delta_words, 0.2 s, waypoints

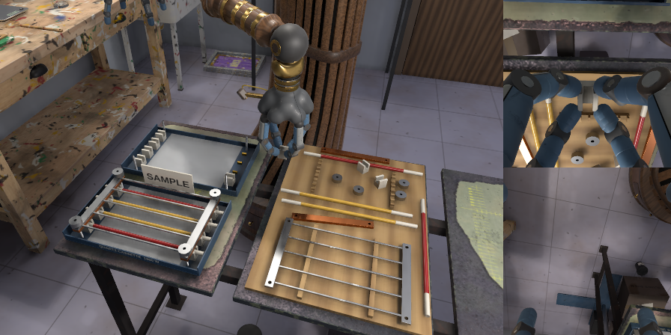R -420 494 1440, 0 100 0, 63 0 -77, 195, tips 0 -110 179, 109 0 179, 0 109 179, -109 0 179. L 80 627 810, 0 100 0, -49 0 87, 27, tips 0 23 177, 22 0 177, 0 -23 177, -24 1 177. Camera 730, 0 65 76, 100 1 0

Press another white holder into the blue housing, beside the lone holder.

R right 0 tipaway 0 L left 54 away 3 tipaway 0 close 15t500488494i481500489m499518490r520499489
